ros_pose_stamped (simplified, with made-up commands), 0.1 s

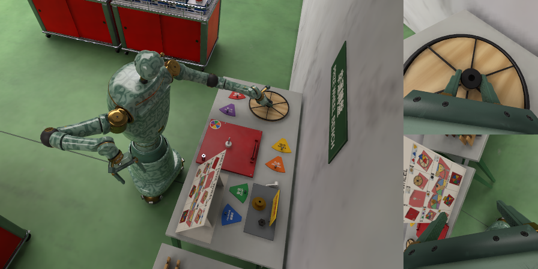R 321 -421 282, 54 2 -84, -57 -73 -38, 110. L 657 622 33, 52 51 -68, 70 -72 -1, 40. Base. Camera 912 -800 1501, -29 51 -81, 86 52 2
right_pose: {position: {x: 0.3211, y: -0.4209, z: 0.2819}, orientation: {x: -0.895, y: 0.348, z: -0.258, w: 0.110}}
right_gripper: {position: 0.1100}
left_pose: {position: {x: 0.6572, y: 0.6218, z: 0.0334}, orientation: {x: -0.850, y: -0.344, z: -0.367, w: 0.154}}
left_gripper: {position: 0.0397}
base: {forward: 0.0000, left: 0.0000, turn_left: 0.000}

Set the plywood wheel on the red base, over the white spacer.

right_pose: {position: {x: 0.3214, y: -0.4210, z: 0.2818}, orientation: {x: -0.895, y: 0.348, z: -0.258, w: 0.110}}
left_pose: {position: {x: 0.6562, y: 0.6126, z: 0.0607}, orientation: {x: -0.852, y: -0.340, z: -0.368, w: 0.152}}
left_gripper: {position: 0.0254}
base: {forward: 0.0001, left: -0.0001, turn_left: 0.000}
